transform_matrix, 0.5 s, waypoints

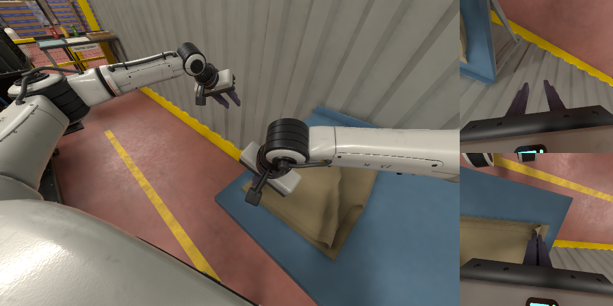R 417 64 847, 29 15 -94, 26 94 23, 3. L 685 263 940, 64 -19 -75, -13 93 -34, 40. Base. Head 24 46. Camera 144 33 1252, 64 28 -72, 41 -91 0
right matrix: -0.920 0.259 0.295 0.417 0.311 0.939 0.145 0.064 -0.239 0.225 -0.944 0.847; gripper: 0.003
left matrix: -0.760 -0.131 0.636 0.685 -0.317 0.930 -0.187 0.263 -0.567 -0.344 -0.748 0.940; gripper: 0.040
base: 0.000 0.000 0.000
head: 0.420 0.798

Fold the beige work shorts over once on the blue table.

right matrix: -0.889 0.340 0.307 0.421 0.391 0.913 0.120 0.027 -0.239 0.227 -0.944 0.848; gripper: 0.001
left matrix: -0.765 -0.124 0.632 0.686 -0.306 0.933 -0.187 0.259 -0.567 -0.336 -0.752 0.940
base: 0.000 0.000 0.078
